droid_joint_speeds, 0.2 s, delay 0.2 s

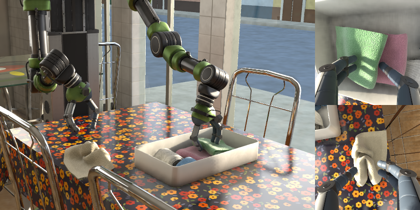R joints 13 0 118 45 -105 88, 502 -229 903, 31 0 -95, 0 -100 0, 46, tips 0 -32 146, 12 31 146, -12 31 147. L joints -6 48 37 26 -83 92, 719 143 838, 0 24 -97, -1 -97 -24, 50, tips 0 35 146, 12 -32 147, -12 -32 147. Torso joints 626. Base. Camera 1882 -880 1391, -79 55 -26, 57 82 2

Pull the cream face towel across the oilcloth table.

[0.00, 0.00, 0.00, 0.00, 0.00, 0.00, 0.63, 0.000, 0.000, 0.000, 0.000, 0.000, 0.000, 0.000, 0.000, 0.000, -0.02, 0.00, 0.02, 0.00, -0.01, 0.02, 0.47, 0.000, 0.000, 0.000, 0.000, 0.000, 0.000, 0.000, 0.010, 0.002, 0.000, 0.000, 0.000, 0.00]
